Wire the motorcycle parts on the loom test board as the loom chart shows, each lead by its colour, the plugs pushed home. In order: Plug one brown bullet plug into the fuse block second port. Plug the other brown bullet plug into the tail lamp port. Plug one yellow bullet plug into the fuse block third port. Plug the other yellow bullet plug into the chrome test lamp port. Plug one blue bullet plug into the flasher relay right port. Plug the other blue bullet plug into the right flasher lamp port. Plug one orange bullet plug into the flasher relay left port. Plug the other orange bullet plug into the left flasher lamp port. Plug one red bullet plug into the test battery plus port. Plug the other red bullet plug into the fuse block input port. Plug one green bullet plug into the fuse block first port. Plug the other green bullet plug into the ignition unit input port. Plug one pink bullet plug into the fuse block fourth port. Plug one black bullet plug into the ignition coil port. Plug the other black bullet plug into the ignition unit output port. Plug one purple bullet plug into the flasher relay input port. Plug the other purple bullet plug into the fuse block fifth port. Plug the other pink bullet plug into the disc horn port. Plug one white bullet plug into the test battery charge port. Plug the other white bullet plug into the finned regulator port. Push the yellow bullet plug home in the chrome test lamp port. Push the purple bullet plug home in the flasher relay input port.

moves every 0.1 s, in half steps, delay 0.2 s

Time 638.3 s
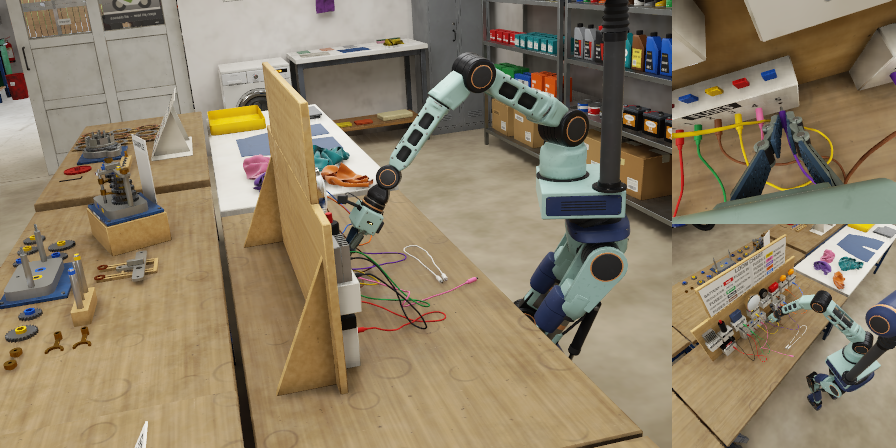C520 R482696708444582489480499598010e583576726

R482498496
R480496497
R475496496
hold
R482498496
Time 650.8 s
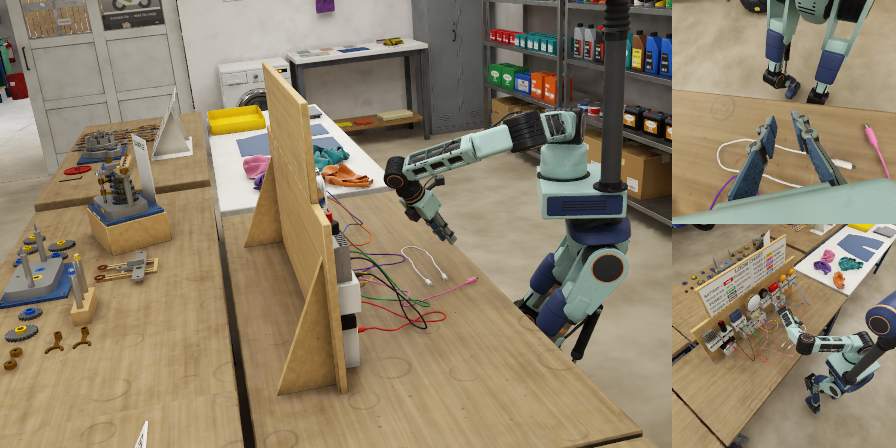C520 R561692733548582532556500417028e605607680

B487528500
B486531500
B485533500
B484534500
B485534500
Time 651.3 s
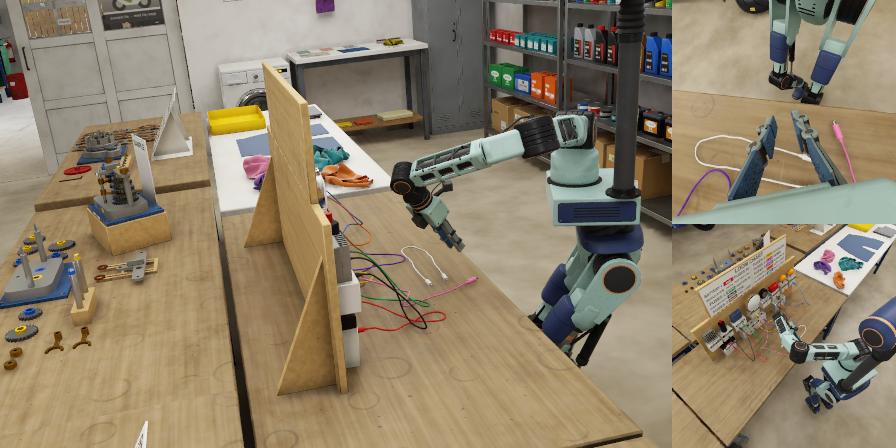C520 R565692716548582532556500417028e609607663

B486531500
B487528500
B489523500
B492518500
B495512500
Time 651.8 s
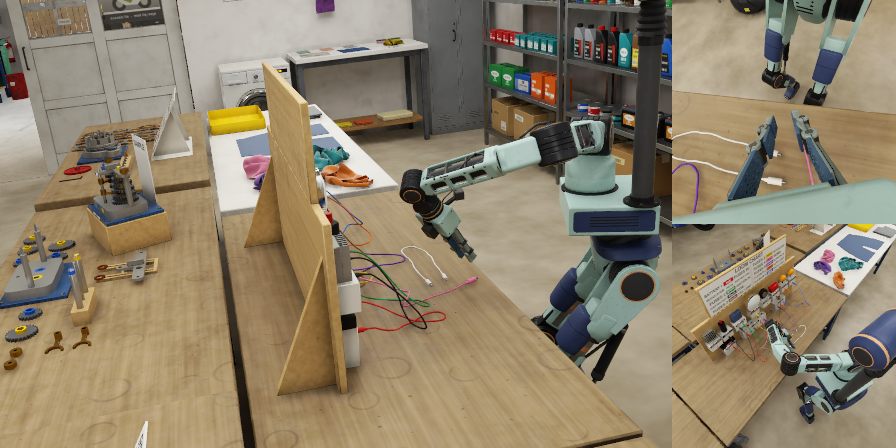C520 R569692698548582532556500417028e614607645

B498506500
hold
hold
hold
hold
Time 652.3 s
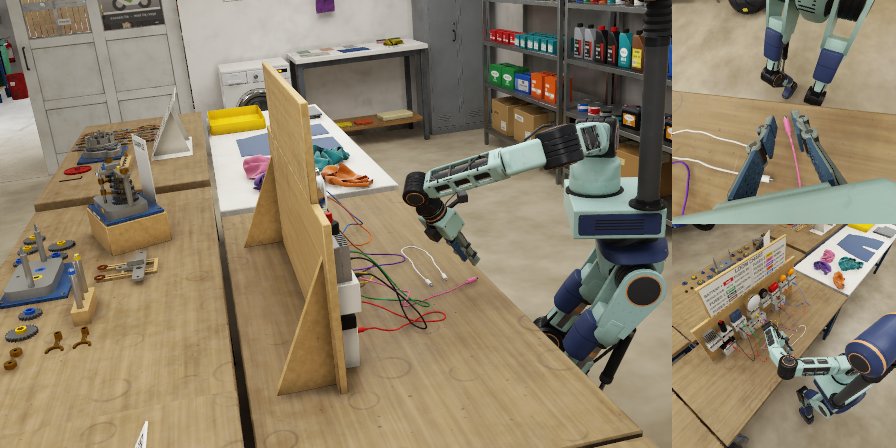C520 R570692695548582532556500417028e614607642

R500518500
R499538503
R499550503500498500500
R499548503
R498542501
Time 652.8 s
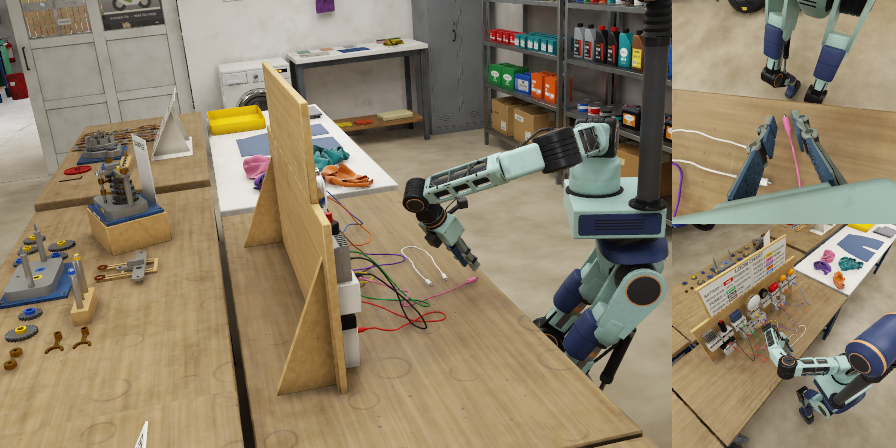C520 R570699695548581533556500417028e613611642

R498534501
R500524500
R500514500
hold
hold
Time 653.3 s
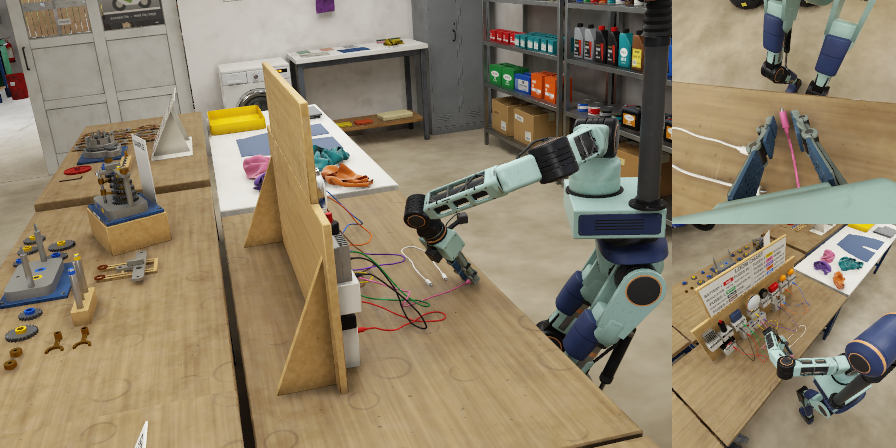C520 R570707696548581533557500418028e611615642

R500502500500500500490
R500502500500500500490
R500502500500500500490
R500502500500500500480
hold
hold
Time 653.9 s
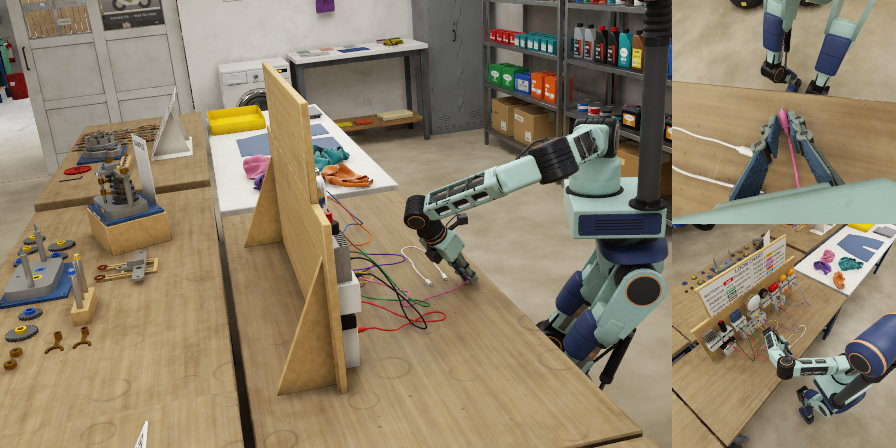C520 R570707695548581533557500417016e611615642

hold
hold
hold
hold
R500480500500498500500e509496495
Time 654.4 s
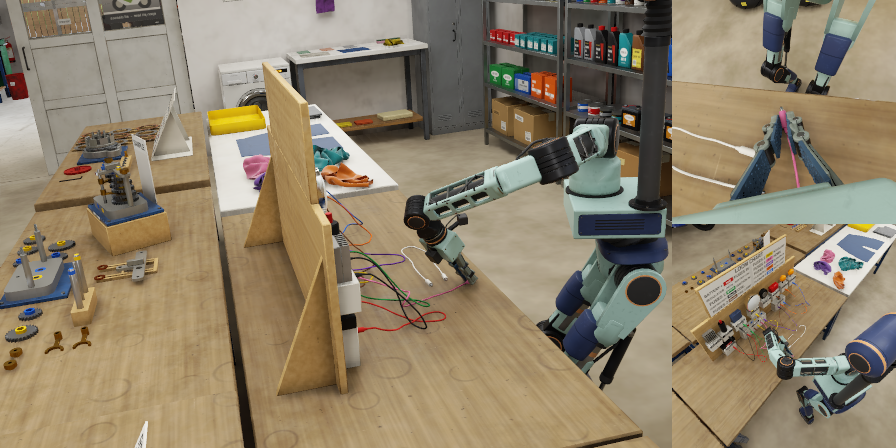C520 R570707695548581533557500418010e611615642

R500458500500494500500
R500450500500484500500
R497450499500472500500
R490452501500466500500
R484456503502464499500
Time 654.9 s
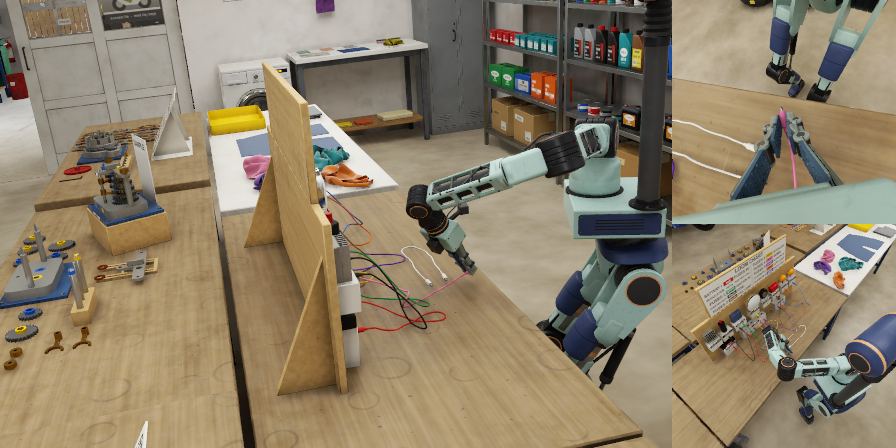C520 R569697695543582538566500425010e617610640

R479460505502462499500
R475464507500462500500
R471466508500464500500e525486491
R469468509500464500500e523490492
R467470509502464499500e520480497
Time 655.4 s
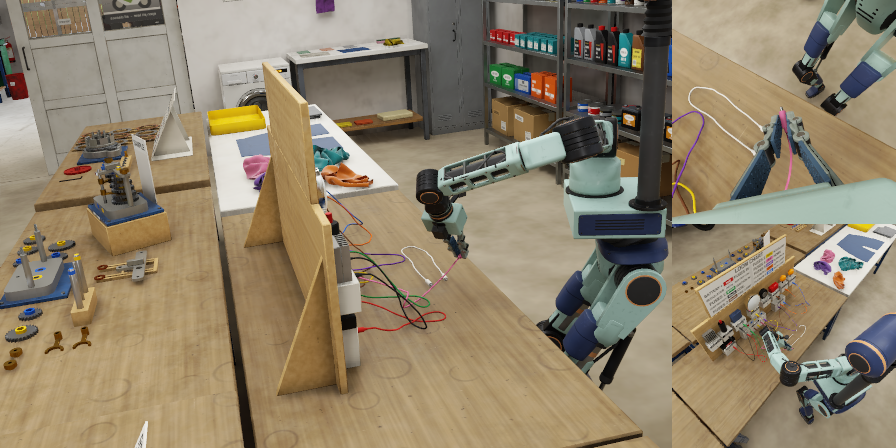C520 R563686697528582550588499452010e624603637

R468472511503464501500e519474500
R466474512501462502500e518480498
R466476512500464500500
R464476513500464500500
R462478513500462500500
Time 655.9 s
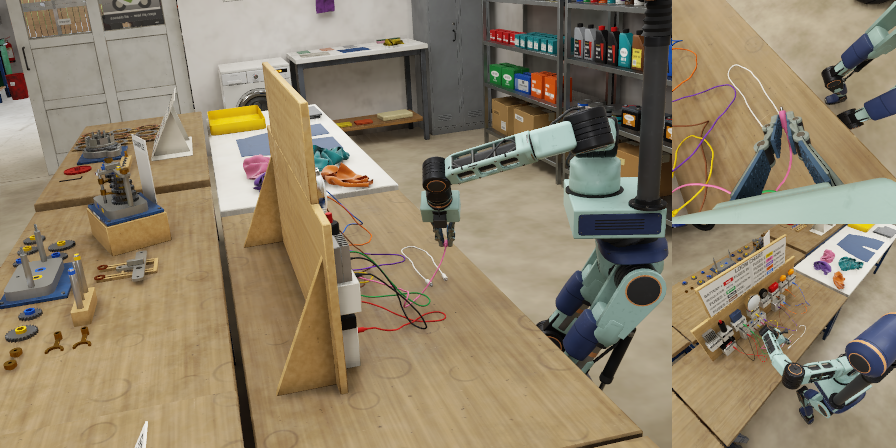C520 R554678700509582557599499485010e629597637

R464480513501464502500
R462480513501464502500
R462480513500464500500
R463480515500464500500
R463480515501462502500
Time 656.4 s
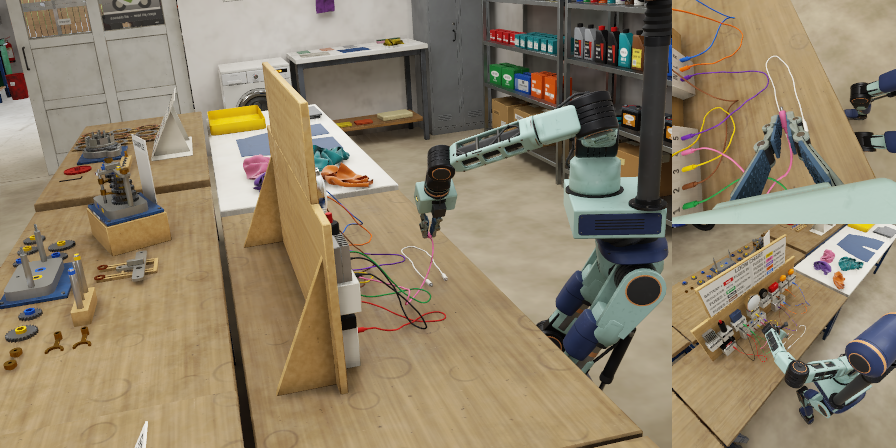C520 R543673704489582556598499520010e631589639

R463482515501462502500
R463480515500464500500
R463480515500464500500
R461482516501464502500
R461482516501464502500
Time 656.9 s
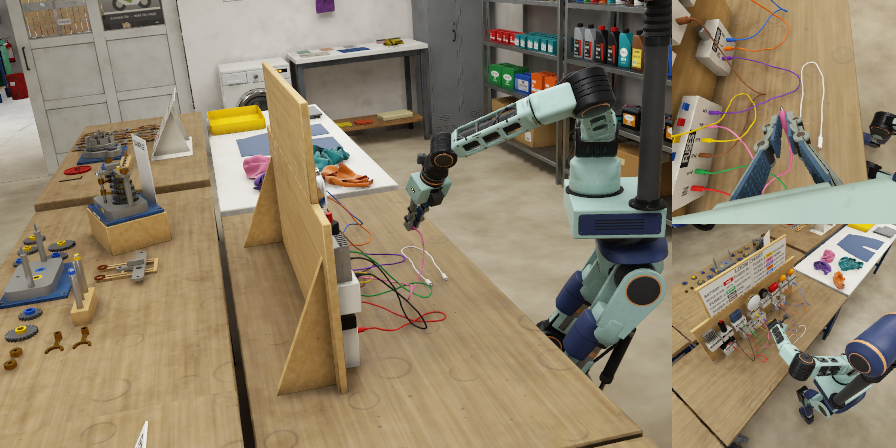C520 R533668708470582549585499553010e631576647

R462480518500464500500
R462480518498464501500
R462482518498464501500
R461482516500462500500
R459482516500462500500
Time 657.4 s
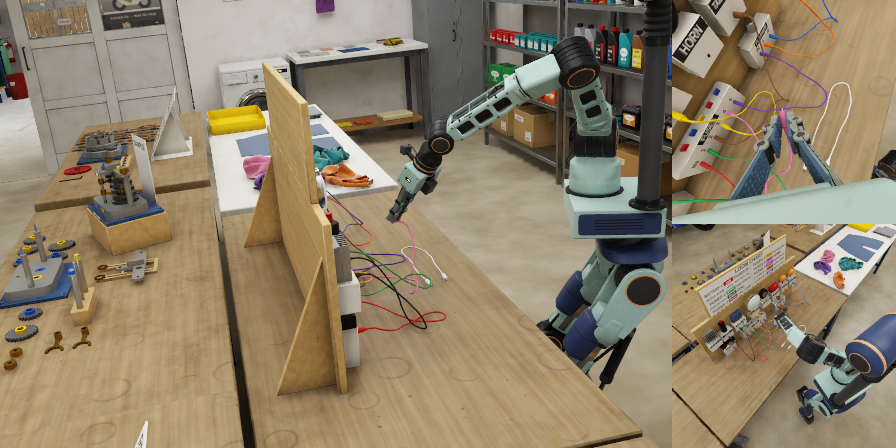C520 R522663712455582536562499579010e626562662

R459484516500464500500
R459484516498464501500
R457484515498462501500
R457484517498462501500
R457486515500464500500
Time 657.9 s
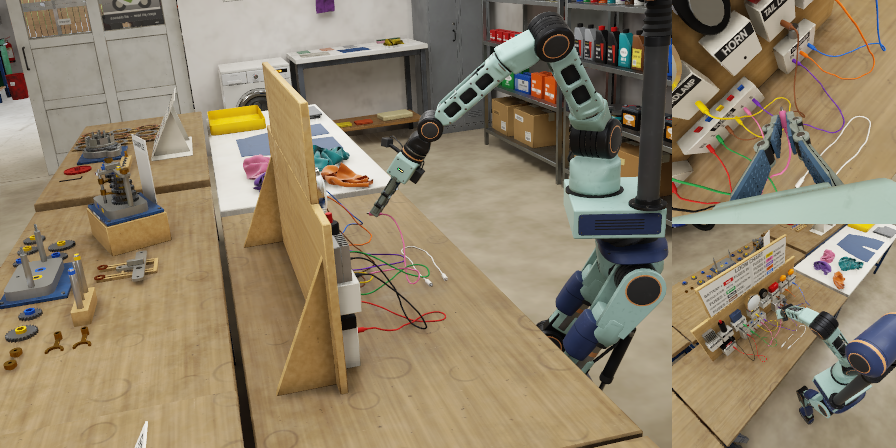C520 R511659717446582518530499595010e619550687

R456488513500464500500
R454492514498462501500
R454496514497462499500e469512587
R452500513497464499500e465520574
R448512503498470501500
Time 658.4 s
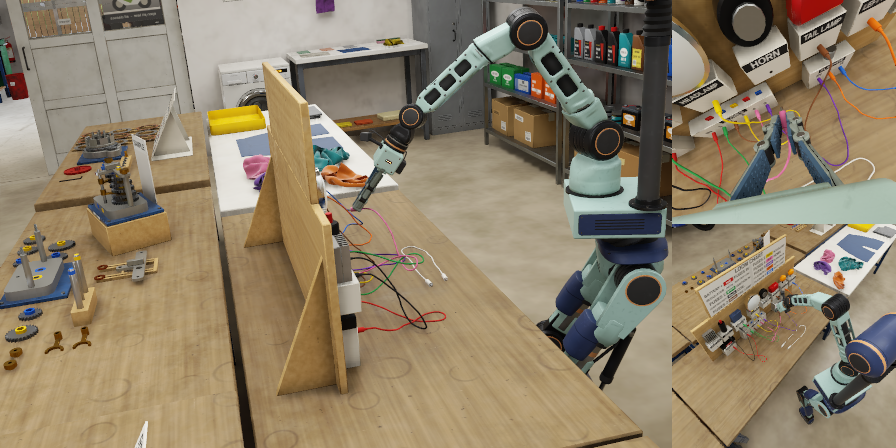C520 R498656721443582499496499600010e611550712

R449524501499478503500
R461528497
R475522496500496500500
R489512498
hold
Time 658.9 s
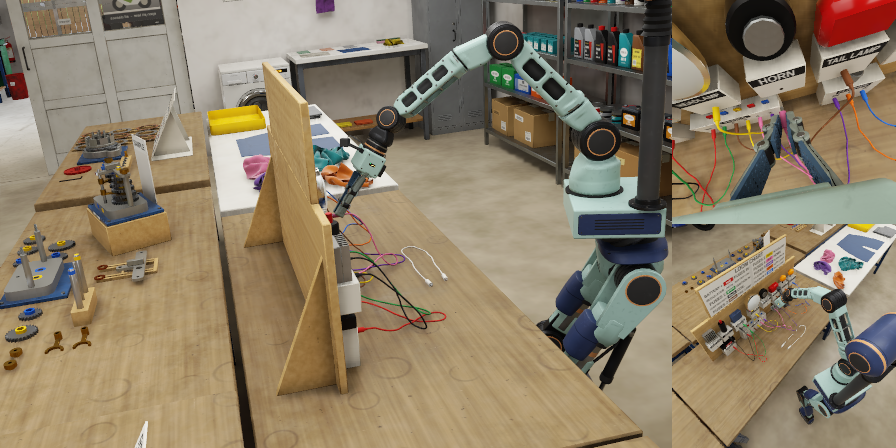C520 R487661721444582489479499598010e600557721

hold
hold
hold
hold
hold
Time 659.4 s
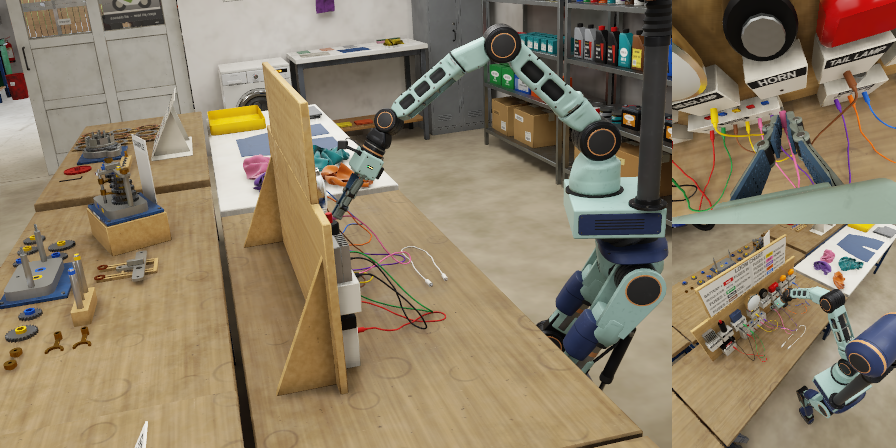C520 R486661721444582489479499598010e600558721

hold
hold
hold
hold
R482500502
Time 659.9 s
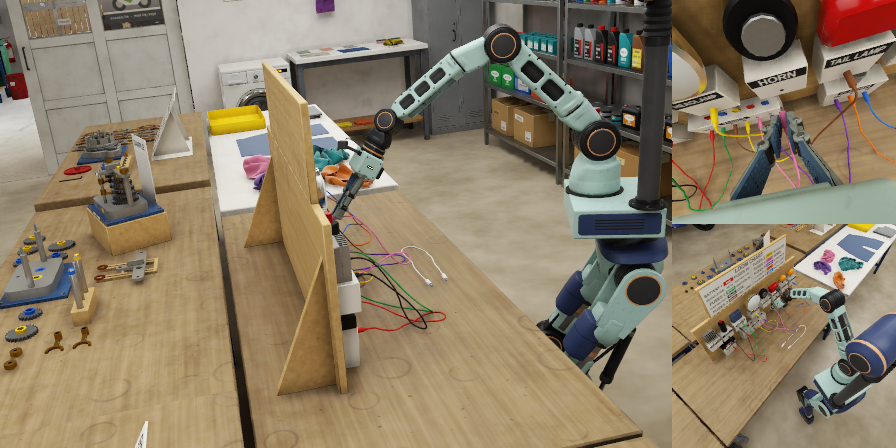C520 R486661721444582489479499598010e600558721

R465500504
R467502503
R476500498
R482498496
R484500497
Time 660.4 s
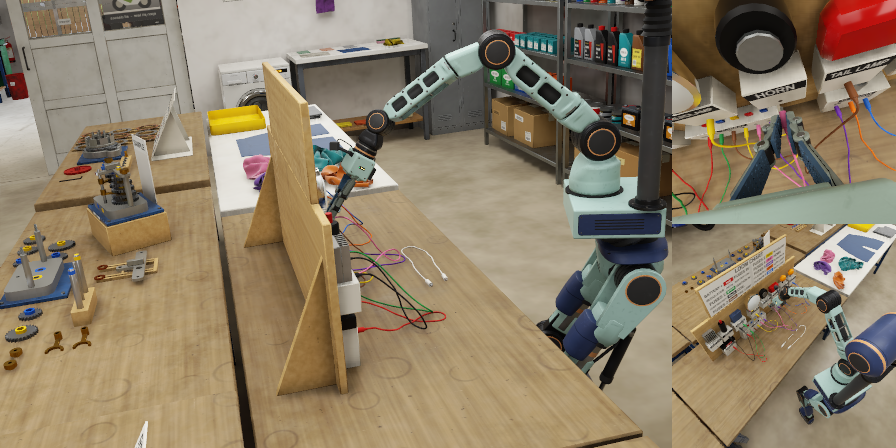C520 R480661722444582489479499598010e596562720

R484498497
R482496496
R477496495
R475496494
hold
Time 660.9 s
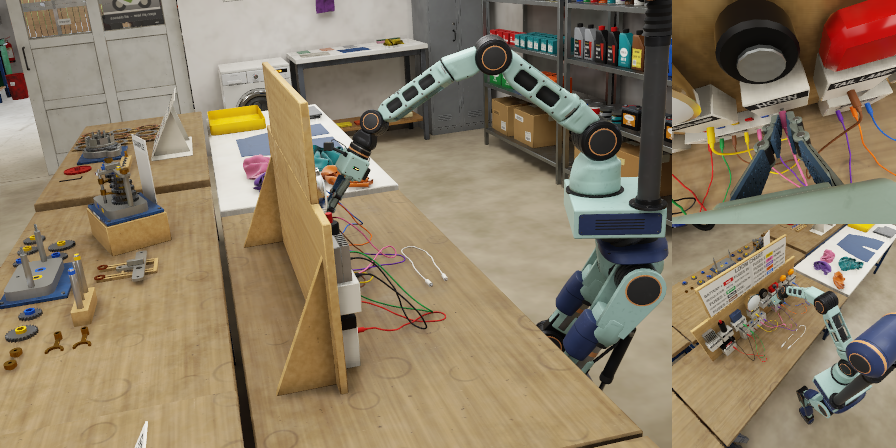C520 R477661721446583489479499598010e593565719

hold
hold
hold
hold
R495498498
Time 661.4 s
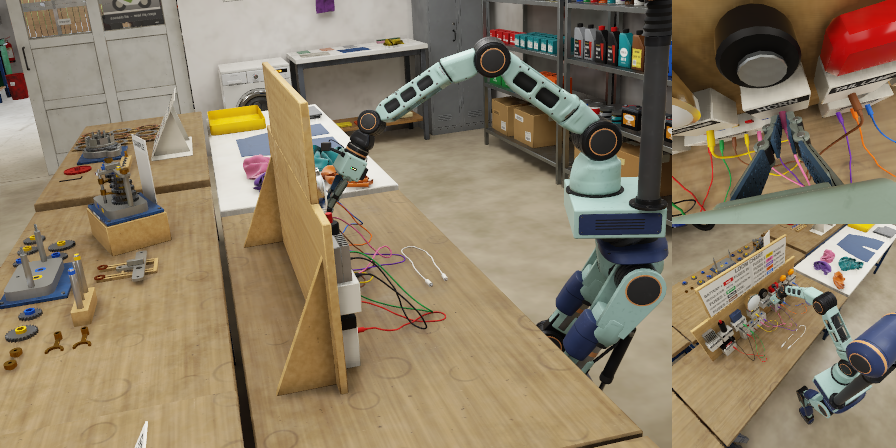C520 R476661721446583489479499598010e592566719

R502498499
R504498499
hold
hold
hold
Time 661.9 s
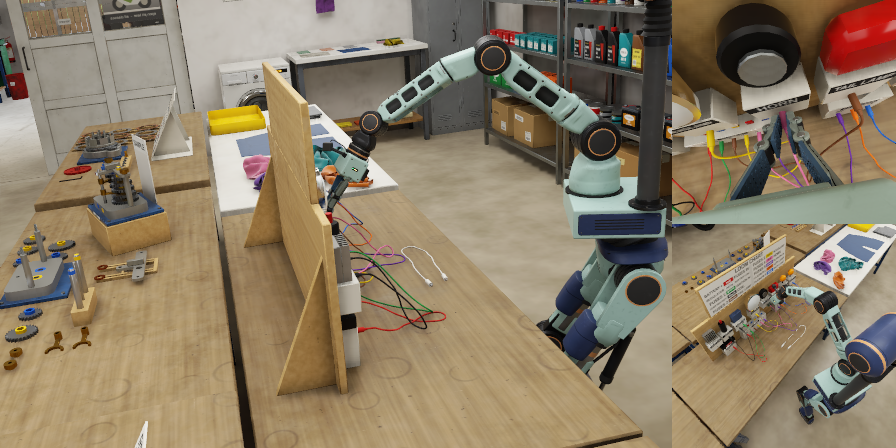C520 R476661721444582489479499598010e593564719

hold
R504498499500498500517
hold
hold
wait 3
R507494502
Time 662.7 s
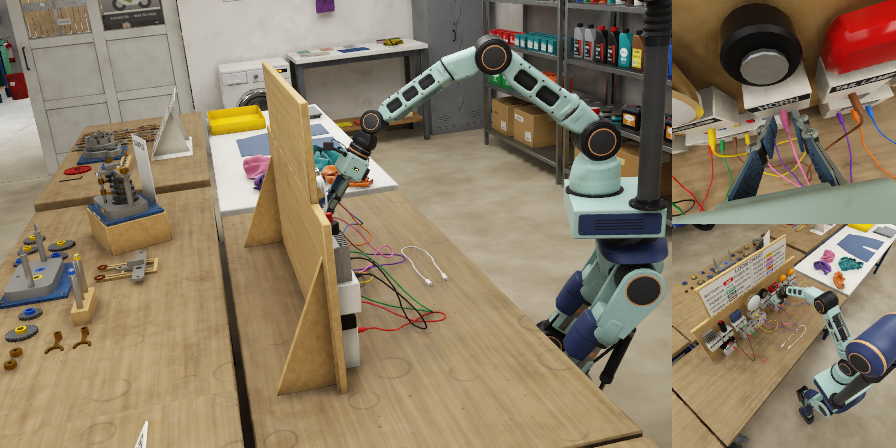C520 R476661721444582488478499598028e594564720

R521482505
R538474506500494500500
R553478500500484500500
R558490497499474498500
R559502492499466498500
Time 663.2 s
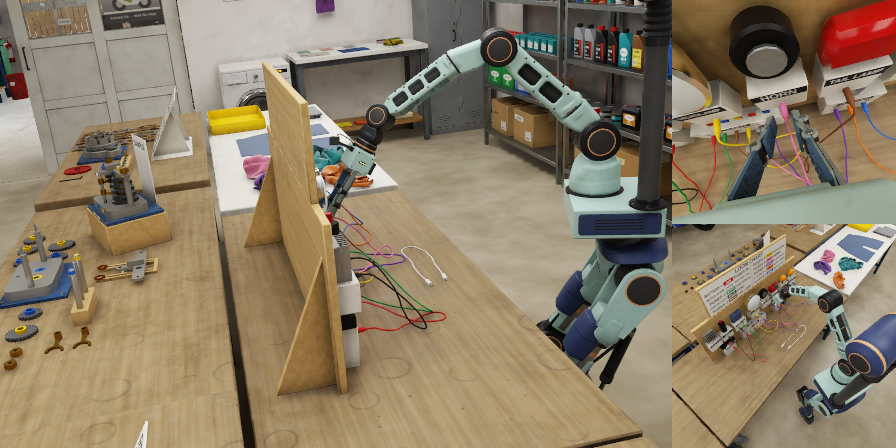C520 R484657721445582486473499596028e600558723

R555512489500464500500
R552518486500464500500
R550520485499464498500
R550524485499462498500e508504533
R550526485497462499500
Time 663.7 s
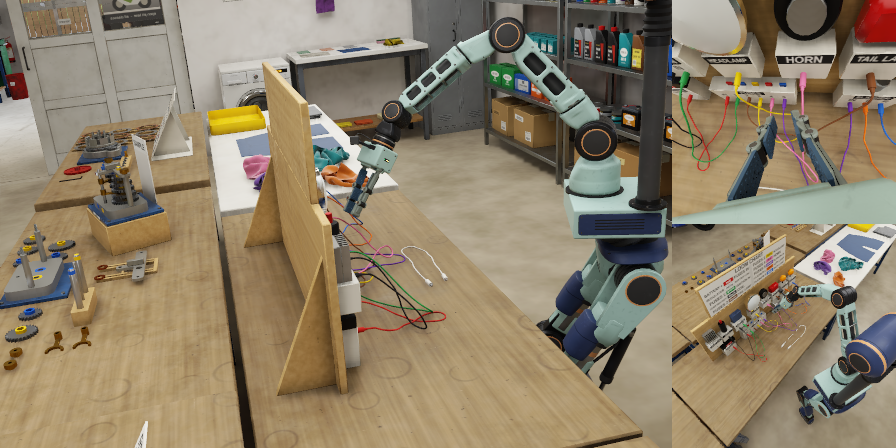C520 R499660718452582469443498582028e607555736

R549526483497464499500
R547526483499464498500
R547528482500464500500
R544528480500464500500
R545528482499464498500
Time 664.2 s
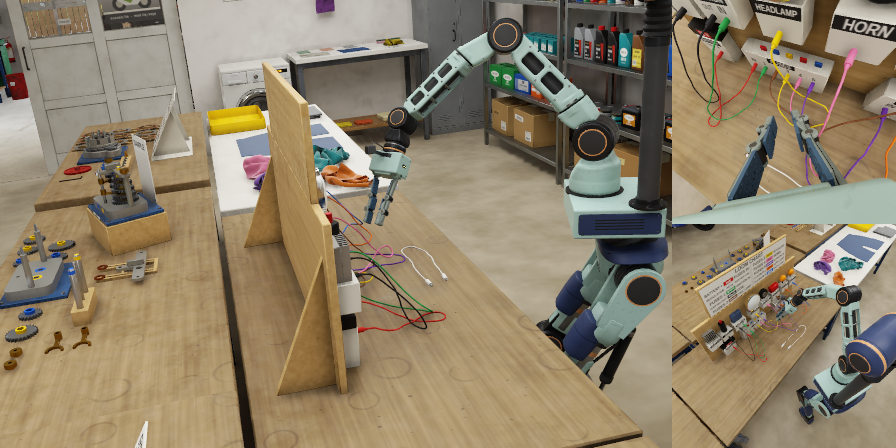C520 R513667714466582454419499558028e607557744

R545530482499464498500
R544530480500464500500
R544532480500464500500
R544530480500464500500
R544530480499464498500
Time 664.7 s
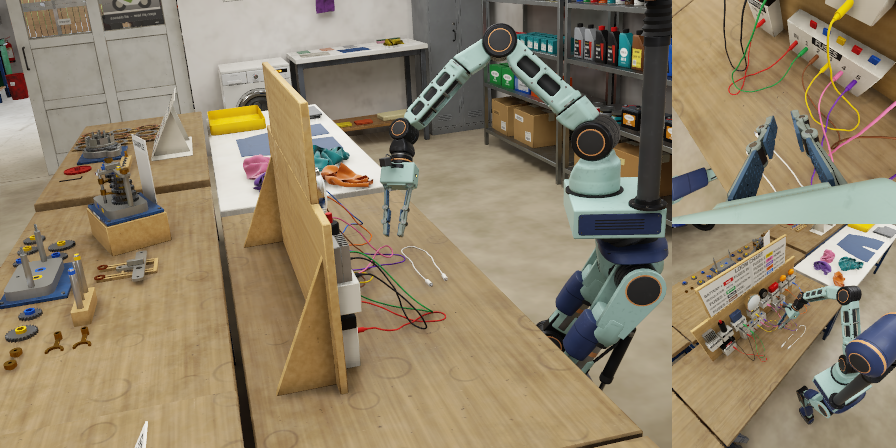C520 R525675709484582445404499527028e604562749

R544532480499464498500
R542532481500464500500
R542534481500464500500
R538534482500466500500
R531532485500472500500
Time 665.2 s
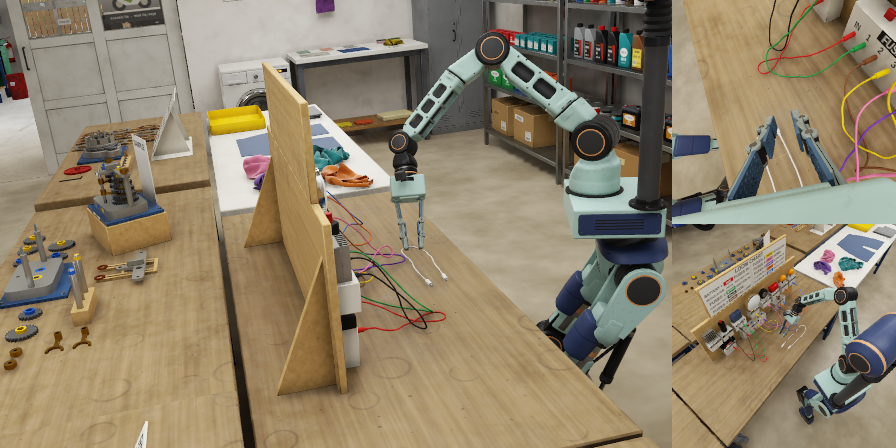C520 R537684703504582443400499493028e599568751

R523530488502480499500
R514528493502490499500
R506520498500496500500
R502510499
R500502500
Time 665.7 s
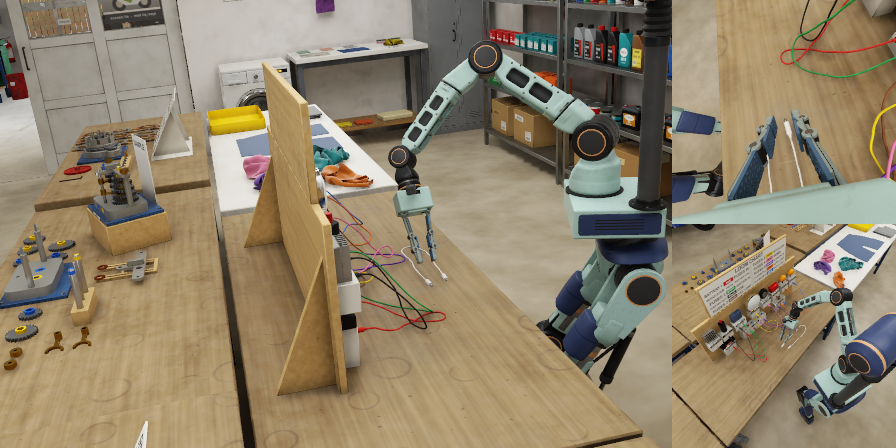C520 R543692701513582444403499477028e595573751

hold
hold
hold
R499518504500498500500
R498538507500494500500e480526498
R498548507500492500500
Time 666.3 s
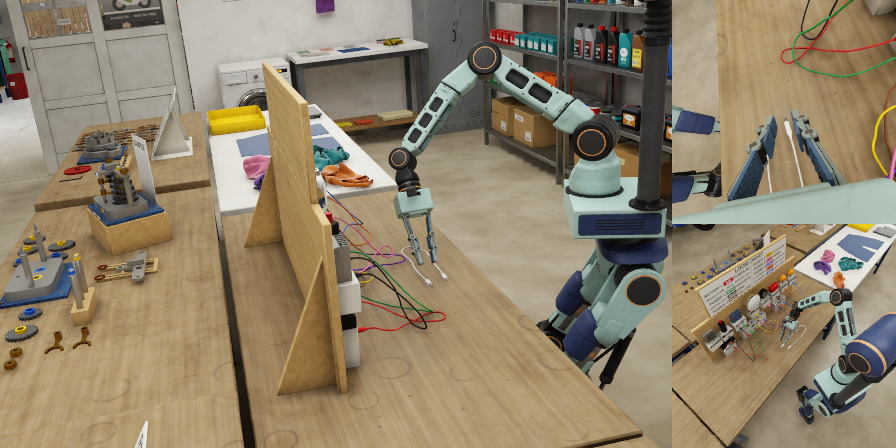C520 R543693701513582445403499476028e595574752

R499548504500494500500
R501544504
R500534500
R500522500
R500514500
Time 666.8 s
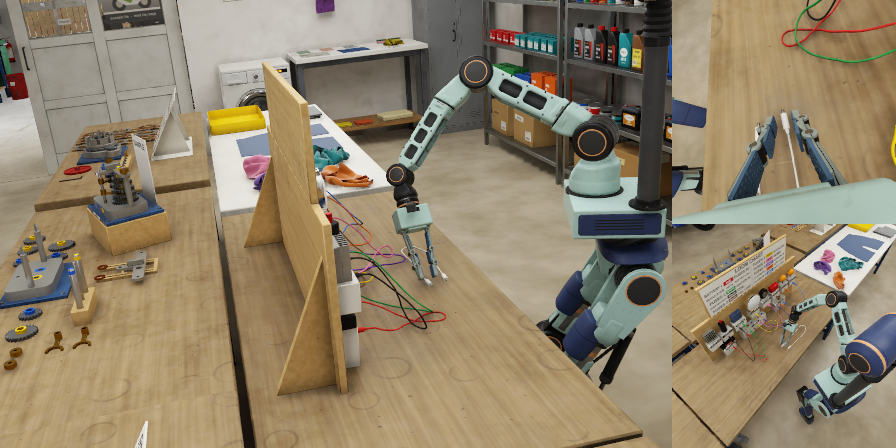C520 R542705702516582445404500472028e589583752

hold
hold
R500500500500498500490
R500500500500498500472
hold
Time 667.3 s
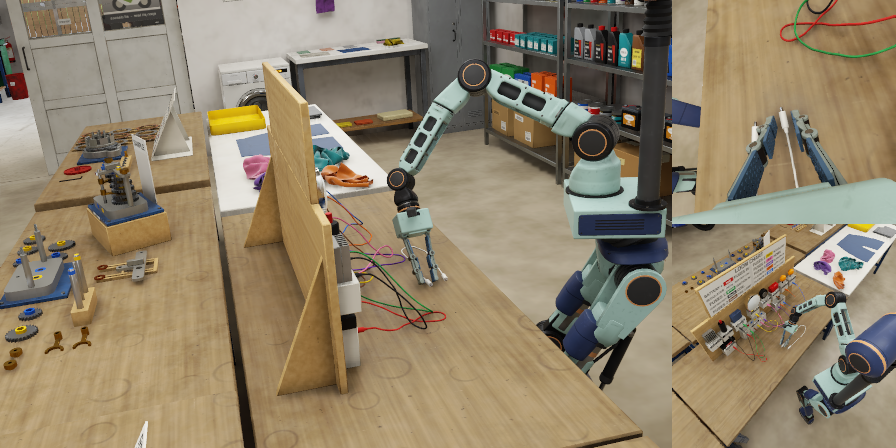C520 R542707702516582445404499471028e588584752

hold
hold
hold
hold
hold
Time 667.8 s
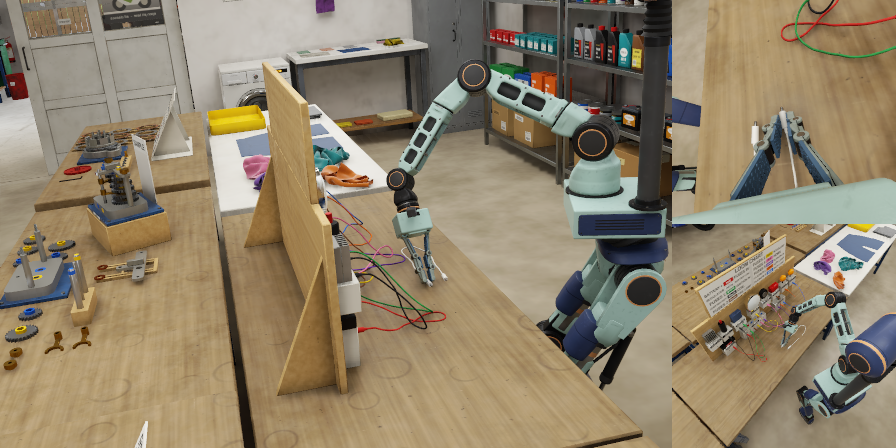C520 R542707702516582445404499471011e588584752

R500480500500502500500
R500456500500506500500
R501436497500516500500
R502426489500526500500
R501424474499534498500
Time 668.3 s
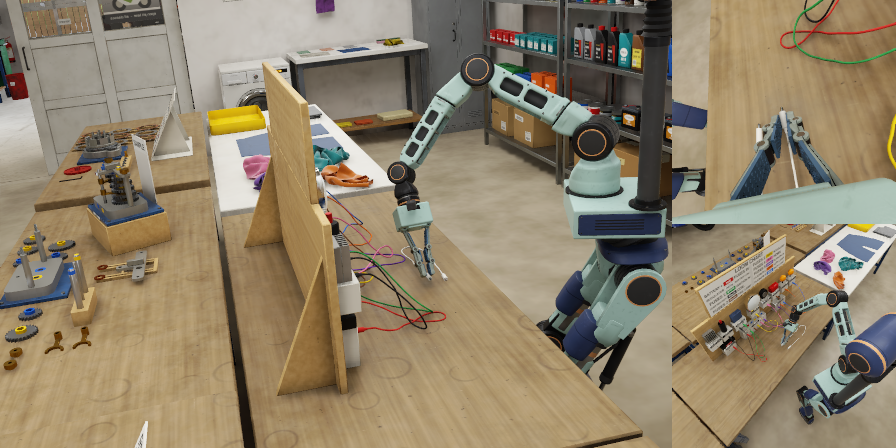C520 R542699702512582444403499477010e593577752

R497432456499536498500
R494446441500538500500
R494458430500536500500
R492468424498536501500
R491476420498538501500
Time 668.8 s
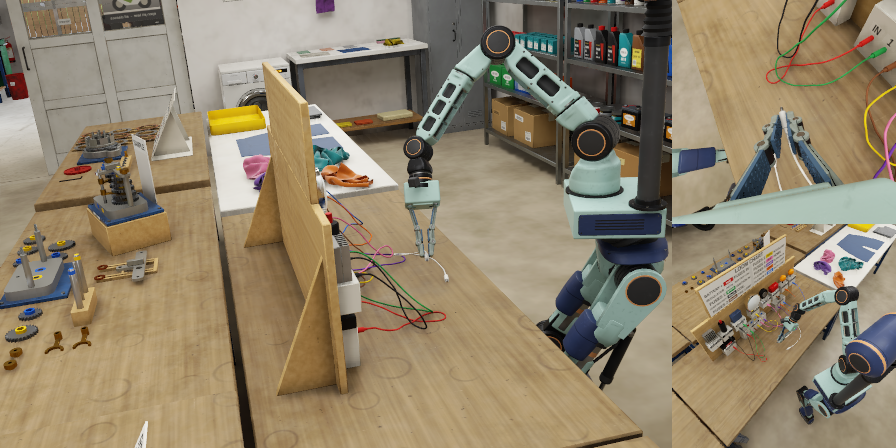C520 R542682689493582444401499512011e604560745

R492482418500538500500
R492486418500538500500
R492490416500538500500
R492494416500536500500
R491494414500536500500
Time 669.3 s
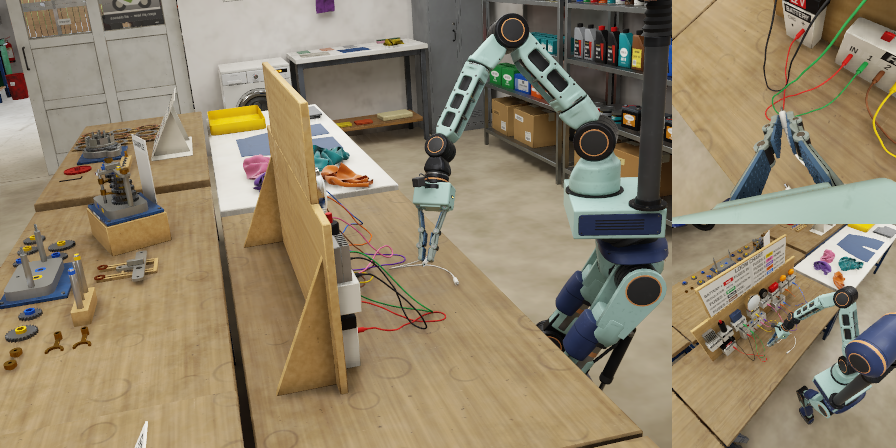C520 R540677666473582450411499546011e607553732

R490492417500536500500
R489492426501534502500
R489494434501530502500
R488494443500526500500
R488494449500524500500
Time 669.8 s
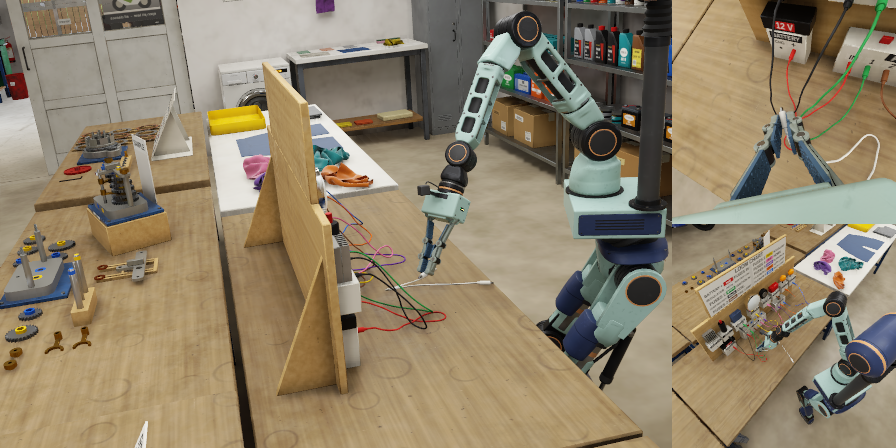C520 R537676645459582461431499572011e610551708

R487494452501522502500
R488496453501520502500
R487502452500520500500
R480504450500524500500e550534383
R475508447501526502500e552548382
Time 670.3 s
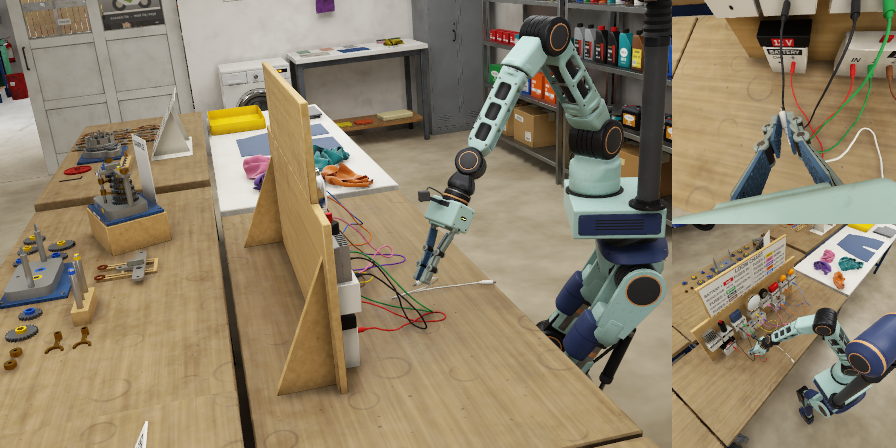C520 R533675632452582470447500585011e621553679

R467516444501530502500e550570376
R457528443501534502500
R445542447501532504500
R436558457501524504500
R435566472499514503500
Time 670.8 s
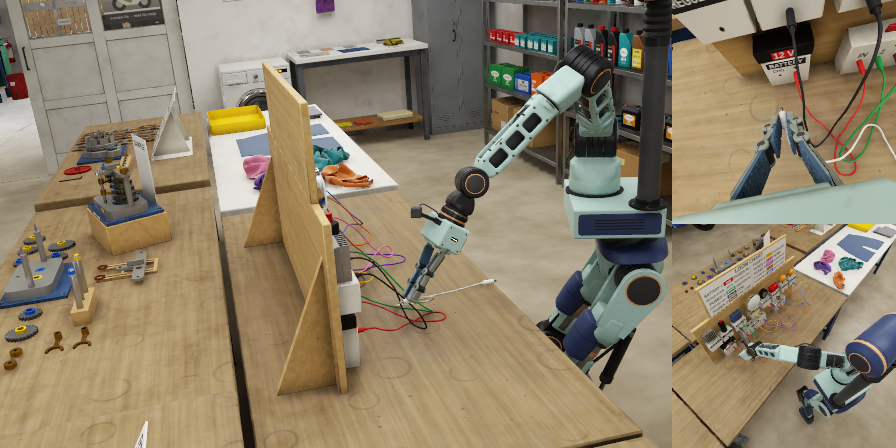C520 R523681617445582486473499596011e633576646

R440566485
R453550493
R467534497
R481518500
R492508503
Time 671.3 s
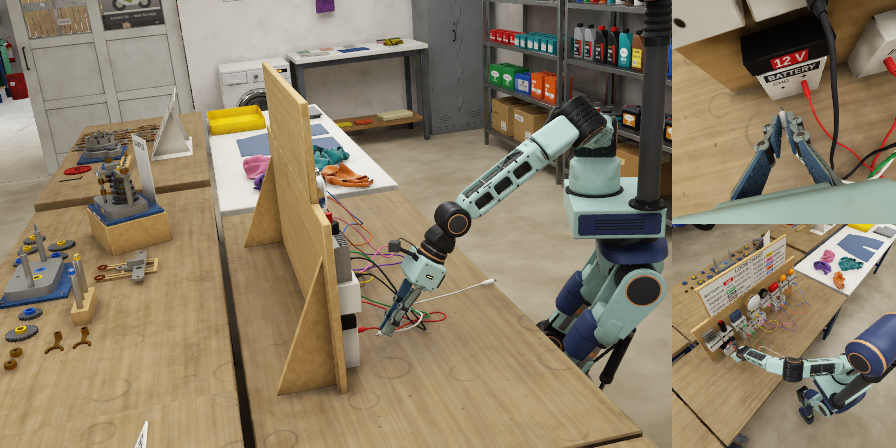C520 R509695611444582489479499598011e623596640

hold
hold
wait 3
R499500503
hold
hold
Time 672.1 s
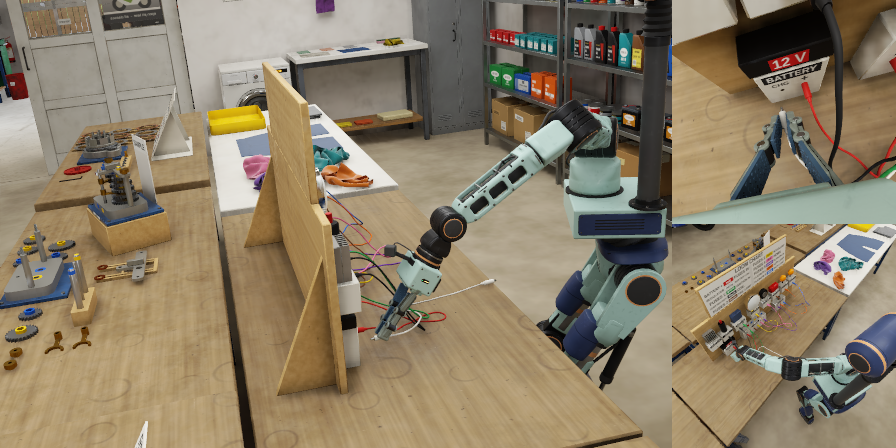C520 R508696612444582489479499598011e622596641

R496498501
R482498504499500504500
R470500506499498509500
R470500504497496510500
R477498500
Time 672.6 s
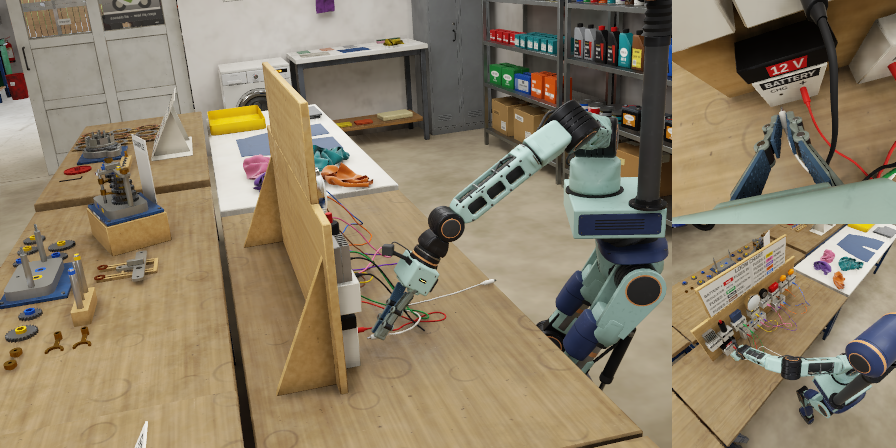C520 R504696613441580488479499598011e620597641

R482498498
R483500495
R482498498501500502500
R482498498
R478496497
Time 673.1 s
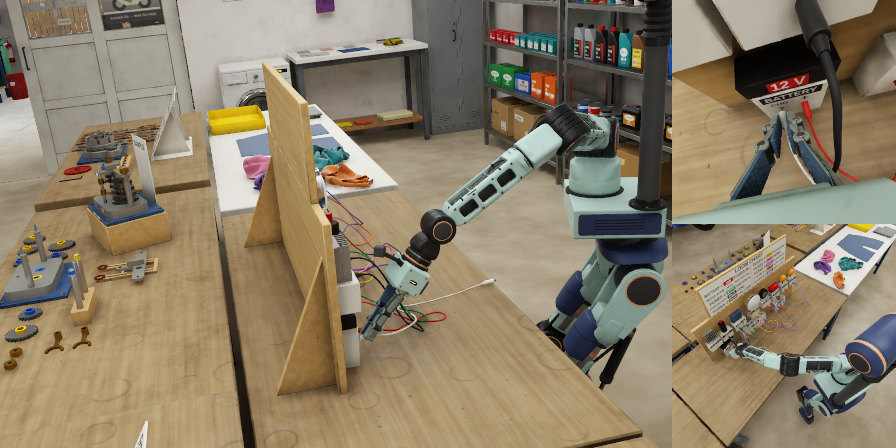C520 R499696612440579487477499597010e616599643

R475496496
R477496495
hold
hold
R494496500
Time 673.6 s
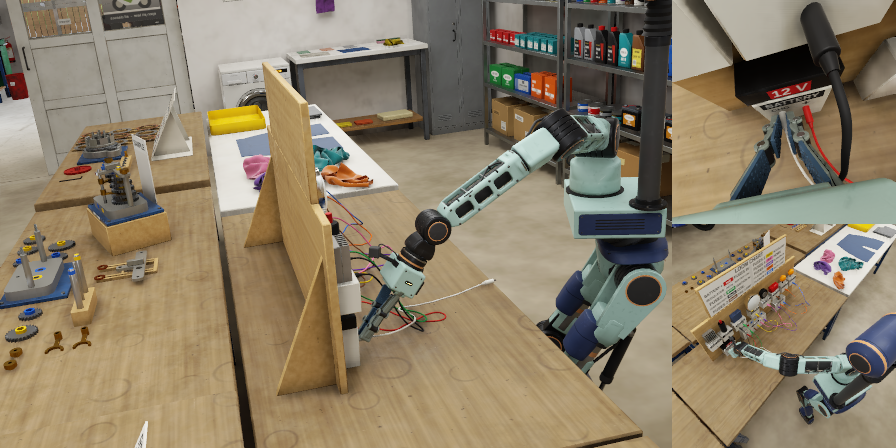C520 R498696612441580487478499597010e615601643

R503498501
R504498501
hold
R503498501
hold
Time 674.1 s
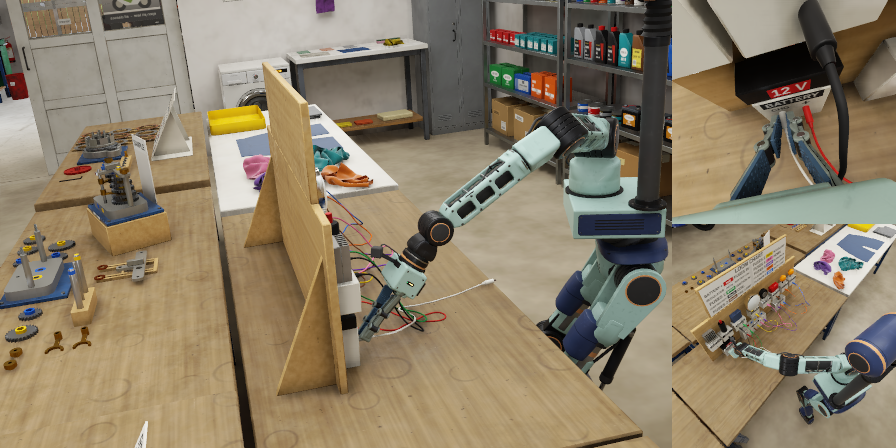C520 R498696612439578487477499597011e615600643

R503498501500500500517
hold
hold
hold
R504498499
R515486501
